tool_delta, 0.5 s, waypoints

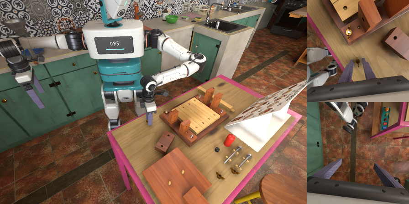R -576 504 571, 0 100 0, 50 0 -87, 128. L -17 646 544, 1 100 0, 25 0 -97, 34. Base. Camera 678, 1 68 73, 100 -1 0

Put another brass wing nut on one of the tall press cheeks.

L501499505500500500466 B500500500
